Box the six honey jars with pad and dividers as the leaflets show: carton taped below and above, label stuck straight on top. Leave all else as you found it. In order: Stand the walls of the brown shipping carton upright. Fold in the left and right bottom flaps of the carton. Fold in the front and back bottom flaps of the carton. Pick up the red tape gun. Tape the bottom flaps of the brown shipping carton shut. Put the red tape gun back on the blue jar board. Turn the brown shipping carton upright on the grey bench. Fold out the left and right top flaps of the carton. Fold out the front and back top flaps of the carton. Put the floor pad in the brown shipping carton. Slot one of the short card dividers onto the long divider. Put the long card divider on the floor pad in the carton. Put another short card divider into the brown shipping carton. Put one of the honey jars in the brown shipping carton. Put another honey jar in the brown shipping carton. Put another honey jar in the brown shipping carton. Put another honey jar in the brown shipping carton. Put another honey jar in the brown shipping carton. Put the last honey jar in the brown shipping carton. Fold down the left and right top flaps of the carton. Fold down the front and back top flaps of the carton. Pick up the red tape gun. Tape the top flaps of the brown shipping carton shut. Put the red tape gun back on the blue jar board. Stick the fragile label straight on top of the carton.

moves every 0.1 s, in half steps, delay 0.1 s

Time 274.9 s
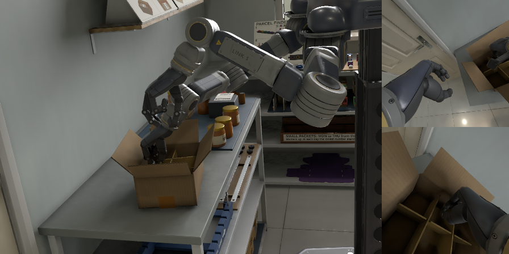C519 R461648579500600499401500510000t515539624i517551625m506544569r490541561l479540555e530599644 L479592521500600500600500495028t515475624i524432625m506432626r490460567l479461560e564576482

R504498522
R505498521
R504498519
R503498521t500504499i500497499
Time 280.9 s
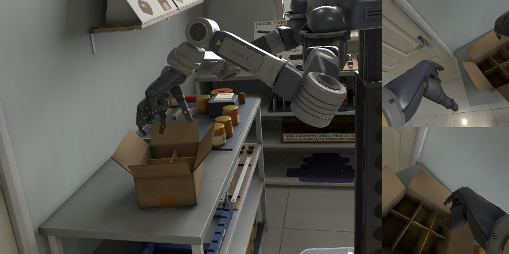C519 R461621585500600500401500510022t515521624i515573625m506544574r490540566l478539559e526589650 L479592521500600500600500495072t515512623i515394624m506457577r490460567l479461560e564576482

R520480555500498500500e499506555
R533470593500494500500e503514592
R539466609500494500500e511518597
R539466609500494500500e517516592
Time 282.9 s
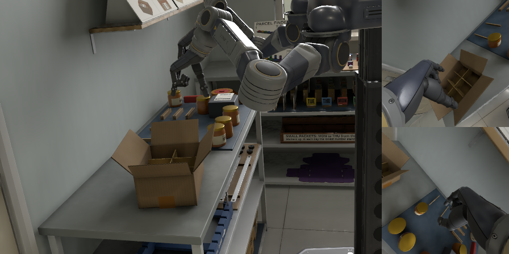C519 R494591678500600500400500495022t515521624i515573625m506544574r490540566l478539559e562593719 L493592583500600499589500454065t515508624i515399625m506457575r490460567l479461560e535569499

L528500608502524501500t500494501i500506501m500500499r500500499l500500499e443486573
L529498610500524500500t500500499i500500499m500500501r500500501l500500501e446486579
L529498610500524500500t500497501i500499500m499500500r500499500l501500500e451484585
R503498499 L529498610502524501500t500504499i500490497r500499500
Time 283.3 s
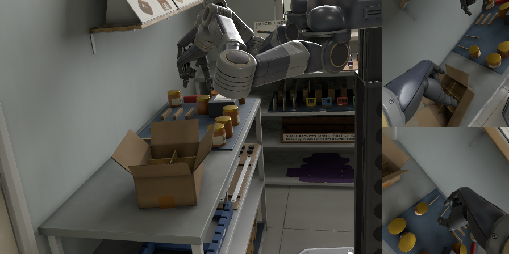C519 R494592678500600500400500495022t515521624i515573625m506544574r490540566l478539559e562593719 L499592607501600499578499438055t515502625i515409628m506457574r490460566l479461559e522565516

L528498608502522501500t500501499i500495498
L527502606502522501500t500499499m501500500
L526510600502522501500l500500501e481498589
L524522592502520501500e487504579
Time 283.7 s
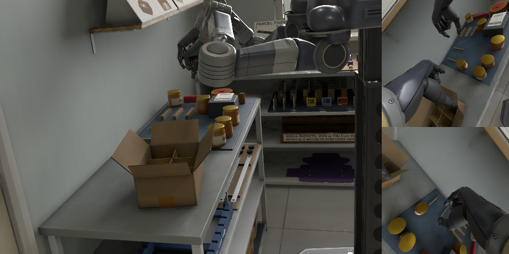C519 R494591678500600500400500495022t515521624i515573625m506544574r490540566l478539559e562593719 L505592632500600499566499425057t515503625i515406627m506457574r490459566l479461559e514563537

L520538577502516501500e492520565
L517560560502512501500t500499500i500494498r500501500e496530545
Re497502498 L513580545503510499500t500493501i500499500m500500499r500500499l500500499e499542530
L511594534503508499500t499500500i500496498m499500500r500501500l500500499e501552523
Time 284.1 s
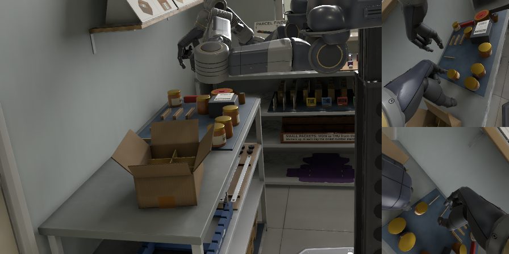C519 R494592678500600500400500495022t515521624i515573625m506544574r490540566l478539559e562593719 L510601650500600499556499417056t515502624i516406627m507456574r490459566l479461560e512566552

L508604527502506501500e504556519
L507608524502506501500t500503499m500500501r500500501e506556516
L507608524500506500500l500500501
L508594520i499496498
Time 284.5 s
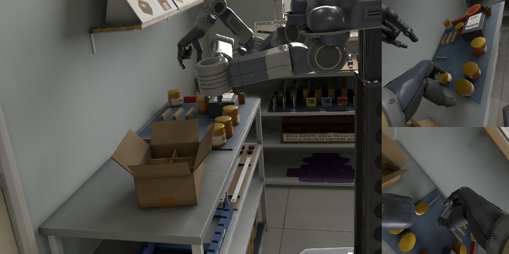C519 R494592678500600500400500495022t515521624i515573625m506544574r490540566l478539559e562593719 L511624657500600500551500414055t515501625i516406627m506457574r490460566l479461559e513577557

L506552509502502501500
L503514499t500495501i500497499r500500499l500500499
Lt500501500i500492498l501500500
Lt500501500i500496498
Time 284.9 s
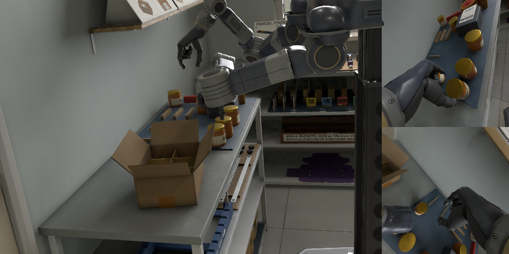C519 R494591678500600500400500495022t515521624i515573625m506544574r490540566l478539559e562593719 L512637660500600500549500413054t515500624i515407627m506457574r490460566l478461560e514585559

hold
Lt500501500
R501498496 L499498497
L501498496i500496498
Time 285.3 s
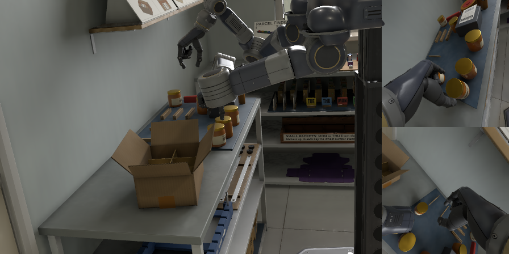C519 R494591678500600500400500495022t515521624i515573625m506544574r490540566l478539559e562593719 L512637660500600500549500413055t515501624i515407627m506457574r490460566l479461560e514585559

Lt500498500i500494498
Lt500490501i500501500m500500498r500500499l500500499
Lt500481501i500511501m500500497r500500497l500500497
Lt500501500i500491498m500500499r500500499l500500499
